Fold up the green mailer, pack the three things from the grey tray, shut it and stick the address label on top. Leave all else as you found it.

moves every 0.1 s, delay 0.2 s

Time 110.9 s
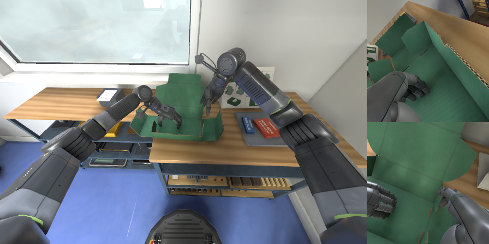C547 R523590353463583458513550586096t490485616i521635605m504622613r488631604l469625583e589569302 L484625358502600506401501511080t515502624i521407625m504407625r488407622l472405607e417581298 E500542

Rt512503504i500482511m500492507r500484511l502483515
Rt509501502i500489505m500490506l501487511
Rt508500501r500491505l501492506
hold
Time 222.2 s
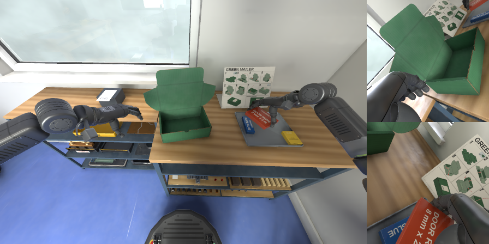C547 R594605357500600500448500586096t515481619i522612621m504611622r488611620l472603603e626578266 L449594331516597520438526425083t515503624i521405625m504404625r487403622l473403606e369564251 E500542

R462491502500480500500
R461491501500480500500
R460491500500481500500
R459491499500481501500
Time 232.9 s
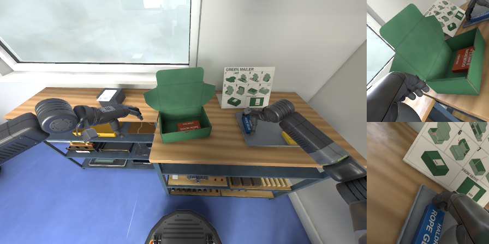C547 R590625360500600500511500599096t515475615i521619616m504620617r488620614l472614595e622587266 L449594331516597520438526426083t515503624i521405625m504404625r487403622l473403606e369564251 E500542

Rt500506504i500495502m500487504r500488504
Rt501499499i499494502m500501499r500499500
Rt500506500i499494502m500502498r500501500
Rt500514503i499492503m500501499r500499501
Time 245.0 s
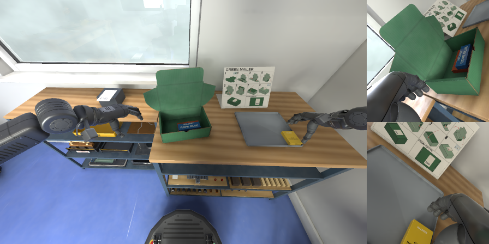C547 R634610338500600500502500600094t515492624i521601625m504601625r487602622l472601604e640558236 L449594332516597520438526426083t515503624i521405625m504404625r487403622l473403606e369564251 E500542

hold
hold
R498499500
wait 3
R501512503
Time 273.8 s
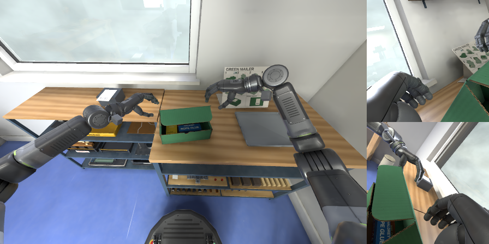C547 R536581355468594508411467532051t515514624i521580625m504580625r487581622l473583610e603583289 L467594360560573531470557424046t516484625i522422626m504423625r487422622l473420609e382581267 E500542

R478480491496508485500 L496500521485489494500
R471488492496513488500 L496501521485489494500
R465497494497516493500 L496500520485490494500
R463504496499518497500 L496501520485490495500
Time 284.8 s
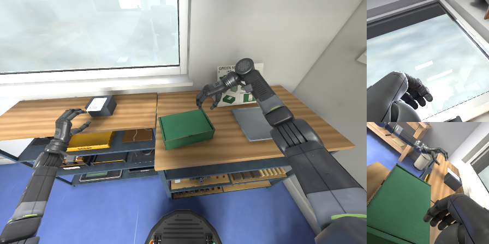C547 R531597365480598498403479489042t515518624i521575626m504575626r487576622l473580610e586574302 L381608362529525592503596473036t515480624i521429625m504428625r487427622l473425609e395614239 E500542

Rt500504500i500494500m500494500r500494500l500497500 L497501528t500499500i500499500m500501500
Rt500504500i500496500m500494500r500494500l500497500 L499499514t500495499i500502499m500502499
Rt500504500i500496500m500494500r500494500l499497500 L501498504t500499500i500501500m501500500
Rt500504500i500494500m500494500r500494500l499497500 Lt500497500m500501500
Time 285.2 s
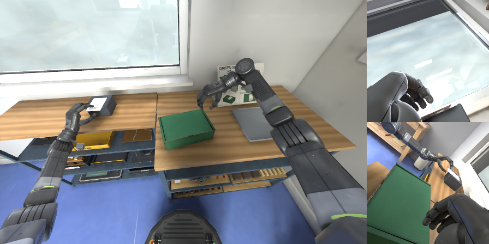C547 R531597365480598498403479489032t515522624i521568626m504569626r487569622l473576609e586574301 L380609372529525592503596473032t515477624i521430625m504431625r487430622l473428609e397610254 E500542

Rt500504500m500494500r500494500l500496500 L501498499t501493499i500503500m500502500
Rt500505500i500495500m500494500r500494500l500496500 Lt500500501i500500501m500499500
Rt500505500i500494500m500494500r500494500l500495500 Lt500500501i500501500m500502500r500503500l500503500
Rt500505500i500494500m500494500r500494500l500495500 Lt499498501i500504500m500505500r500505500l500505500
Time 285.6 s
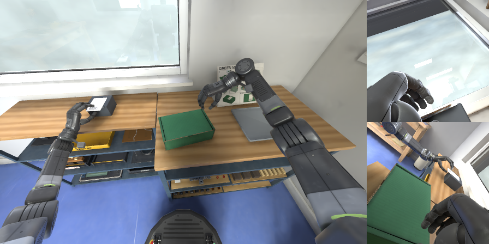C547 R531597365480598498403479489021t515526624i521562626m504562626r487562622l473572609e586574301 L380609372529525592503596473025t516472624i521432625m504432625r487430622l473428609e397610254 E500542

Rt500505500i500494500m500494500r500494499l500495500 Lt500495500i500506500m500505500r500505500
Rt500505500i500494500m500494500r500494499l500494500 Lt500494500m500505500r500505500l500505500
Rt500505500i500494500m500494500r500495500l500494500 Lt500494500i500505500m500505500r500505500l500505500
Rt500505500l500494500 Lt500495500i500506500m500505500r500505500
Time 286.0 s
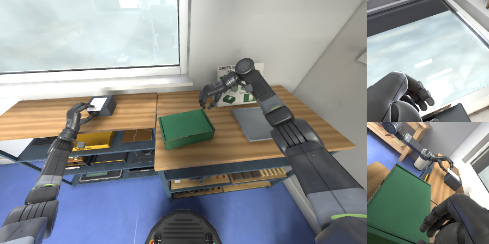C547 R531597365480598498403479489007t515532624i521555626m504555626r487555621l472566610e586574301 L380609372529525592503596473018t515469625i521437626m504437625r487436622l473433609e397610254 E500542

Rt500505500i500497499r500498500l500494500 Lt500495500i500506500m500505500r500505500l500504500
Rt500505500l500494500 Lt500495500i500506500m500505500r500505500l500504500
Rt500505500l500494500 Lt500495500i500506500m500505500r500505500l500504500
Rl501495500 Lt500494500i500506500m500505500r500506500l500504500
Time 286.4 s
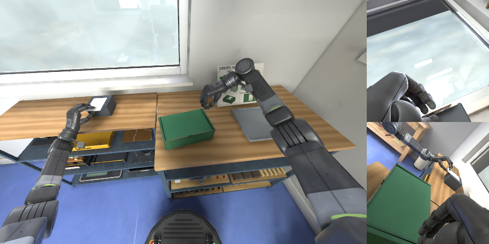C547 R531597365480598498403479489000t515538625i521551625m504550626r487551622l472558610e586574301 L380609372529525592503596473005t515463625i521443626m504443625r487442622l473439609e397610254 E500542

Rt500505498i500496499m500499499 Lt500495500m500505500r500506500l500504500
Rt501511496i500493498m500497498 Lt500491497i499504498m500502499r500502499l500508500
Rt502516493i499490496m500496497 Lt501483493i499507496m500503497r501504498
Rt501508497i499494498m500498499 Lt502477489i499510494m501505496r501505498
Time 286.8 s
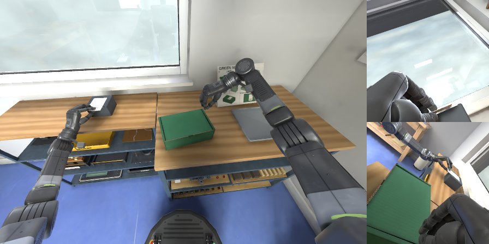C547 R531597365480598498403479489000t515541624i521551626m504550625r487551622l473553610e586574302 L380609372529525592502596473000t515461626i521448626m504446626r487446623l473444609e397610254 E500542

Rt501502499i500497499m500500501 Lt502479491r501505498
Rt501501499i500498499m500500501 Li499512495m501507497l500502500
L501498499
Rm500500499 L501494499
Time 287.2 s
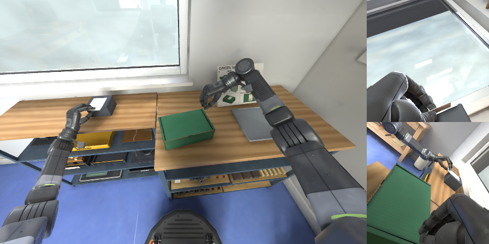C547 R531597365480598498403479489000t515541624i521551626m504549625r487551622l473553610e586574302 L380609373529525592502596473000t515458624i521447625m505446625r487446622l473449609e397610254 E500542

L501489499
L501485498
L501480498
L500477498
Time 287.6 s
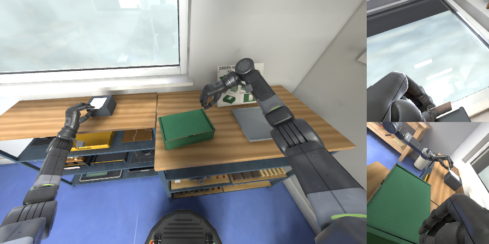C547 R531597365480598498403479489000t515541623i521551625m504549624r487551622l473553610e586574301 L380606373529525592502596473000t515457624i520447625m505447625r488449621l473451609e396610253 E500542

L501474496
L502472492
L502471484
Ri500497499 L503475476
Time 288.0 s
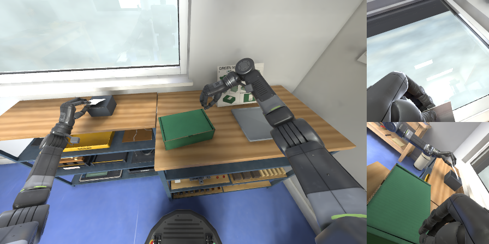C547 R531597365480598498403479489000t515541623i521551625m504549624r487551622l473553610e586574301 L380596371529526592502596473000t515457624i520447625m505447625r488450620l473451609e392608250 E500542

Rt501503500 L503479471
L504480469e493500469
L504484476
L502491487
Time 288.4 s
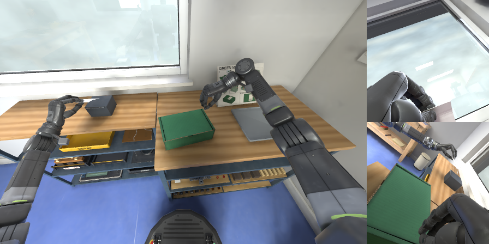C547 R531597365479598498403479489000t515541624i521551625m504549624r487551622l473553610e586574302 L381588361529526592502596473000t515457624i520447625m505447625r488450620l473451609e388607237 E500542

hold
hold
L501499500
hold
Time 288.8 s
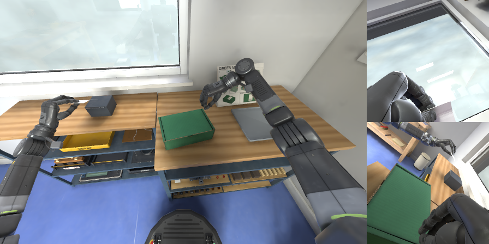C547 R531597365480598498403479489000t515541624i521551625m504550625r487551622l473553610e586574302 L381586358529525592502596473000t515457624i520447625m505447625r488450620l473451609e387607234 E500542

Le495494498
Le489488496
Le487485496
Le488485496
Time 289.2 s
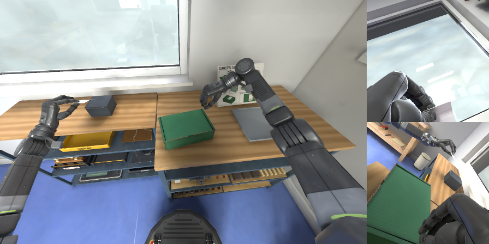C547 R531597365480598498403479489000t515541624i521551625m504550625r487551622l473553610e586574302 L381586358529525592502596473000t515457624i520447625m505447625r488450620l473451609e385605234 E500542

Le488485497
Le489485497
Le489484498
Le489483499
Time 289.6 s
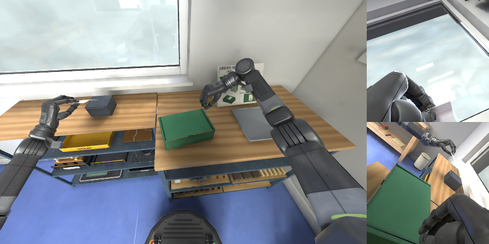C547 R531597365480598498403479489000t515541624i521551625m504550625r487551622l473553610e586574302 L381586358529525592503596473000t515457624i520447625m505447625r488450620l473451609e380598232 E500542

Le489483499
Le489481500
Le490480501
Le490480502
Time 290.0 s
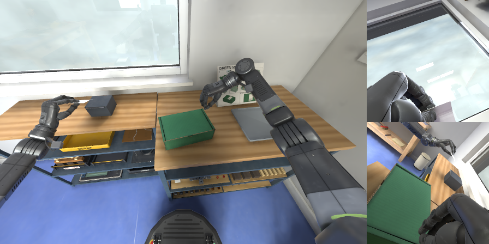C547 R531597365480598498403479489000t515541624i521551625m504550625r487551622l473553610e586574302 L381586358529525592503596473000t515457624i520447625m505447625r488450620l473451609e376591232 E500542

Le491481502
Le491479503
Le491477504
Le492478505
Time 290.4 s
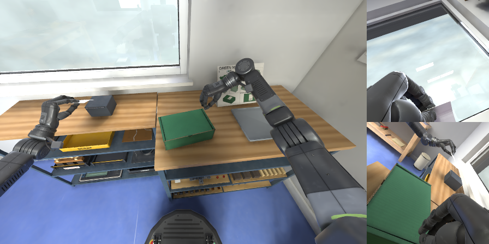C547 R531597365480598498403479489000t515541624i521551625m504550625r487551622l473553610e586574302 L382586358529525592503596473000t515457624i520447625m505447625r488450620l473451609e372583232 E500542

Lt503482493i499513495e494480506
Le495480506
Le496483506
Le496484506
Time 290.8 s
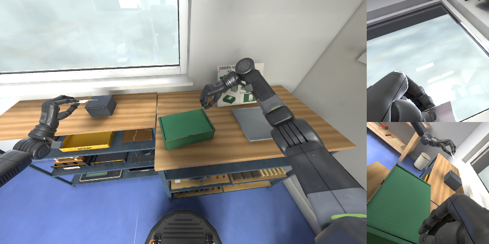C547 R531597365479598498403479489000t515541624i521551625m504550625r487551622l473553610e586574302 L381586358529525592503596473000t515457624i520447626m505447625r488450620l473451609e369574235 E500542

Le497486506
L504498498e498488504
L522499496500499499500e499493500
L542500494500498498500e500500499
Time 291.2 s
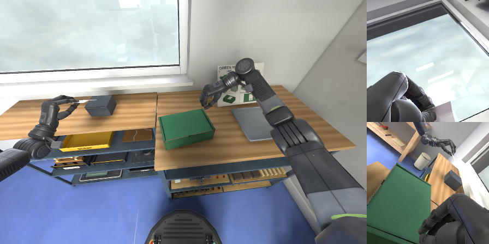C547 R531597365480598498403479489000t515541624i521551625m504550625r487551622l473553610e586574301 L382586358529525592503596473000t515457624i519447626m505447625r488450620l473451609e368568237 E500542

L554501493500497498500e501506499
Rt500503499 L556500492500497498500
L556501492500497498500
L554500492501497498500i500514494
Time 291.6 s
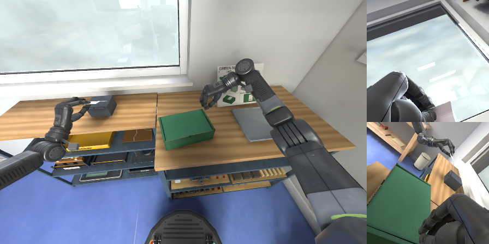C547 R531597365480598498403479489000t515541624i521551625m504550625r487551622l473553610e586574302 L401587355526525593507596473000t515457624i519447626m505447625r488450620l473451609e368570236 E500542

L554500492501498498500
Rt501503499 L554500492501498498500
L554500493501497498500
L554500493501497498500e519536515
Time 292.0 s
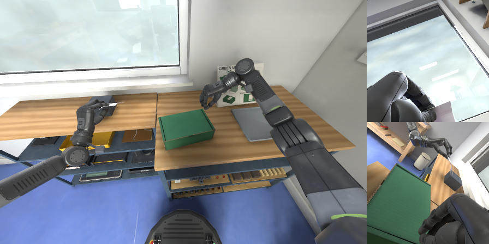C547 R531597365480598498403479489000t515541624i521551625m504550625r487551622l473553610e586574302 L423587353523523595511596474000t515457624i519447626m505447625r488450620l473451609e372581239 E500542

L554500493500497498500
L554500492500497498500
L554501492501497498500
L554501492501497498500
